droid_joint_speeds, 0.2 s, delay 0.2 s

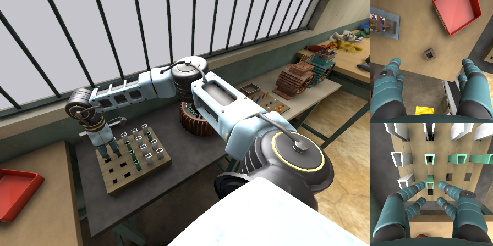R joints 92 28 -103 80 -86 78 68, 534 -124 97, 0 0 -100, -96 28 0, 23, tips 19 -19 131, 19 19 131, -19 19 131, -19 -20 131. L joints 119 52 -107 87 -73 97 -57, 511 295 287, 0 0 -100, 0 -100 0, 112, tips 19 66 131, 19 -66 131, -19 -66 131, -19 66 131. Torso joints 650. Base. Head -49 46. Camera 107 -60 590, 45 -52 -72, -75 -66 0

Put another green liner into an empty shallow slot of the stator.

[0.00, 0.02, 0.00, 0.00, 0.00, 0.00, -0.02, 0.80, 0.000, 0.000, 0.000, 0.000, 0.000, 0.000, 0.000, 0.000, 0.000, 0.000, 0.000, 0.000, 0.00, 0.00, 0.00, 0.00, 0.00, 0.00, 0.00, 0.00, 0.000, 0.000, 0.000, 0.000, 0.000, 0.000, 0.000, 0.000, 0.000, 0.000, 0.000, 0.000, 0.000, 0.000, 0.000, 0.00, 0.00, 0.00]
